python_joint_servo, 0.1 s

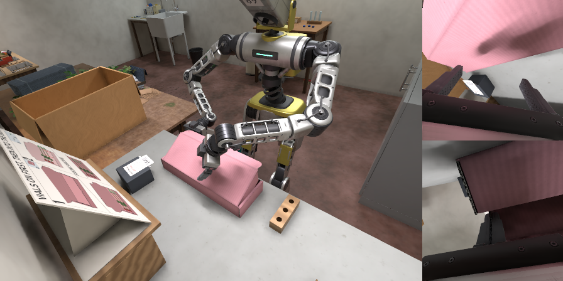R joints 19 53 -75 108 -66 -67 119, 454 -236 893, 100 -3 -1, 3 100 2, 2. L joints 68 18 -69 66 89 -67 -8, 555 -6 951, 6 -57 -82, 74 58 -34, 110. Torso joints 463. Base. Camera 955 456 1535, -56 -55 -62, -64 77 -11
right.servo_j([0.334, 0.927, -1.301, 1.890, -1.157, -1.163, 2.075])
right.gripper.move(0.002)
left.servo_j([1.180, 0.314, -1.199, 1.154, 1.547, -1.175, -0.132])
left.gripper.move(0.110)
torso.move(0.463)
base.move(0.000, 0.000, 0.000)

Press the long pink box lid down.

right.servo_j([0.335, 0.930, -1.301, 1.892, -1.147, -1.158, 2.072])
right.gripper.move(0.000)
left.servo_j([1.165, 0.175, -1.150, 0.874, 1.673, -1.249, -0.373])
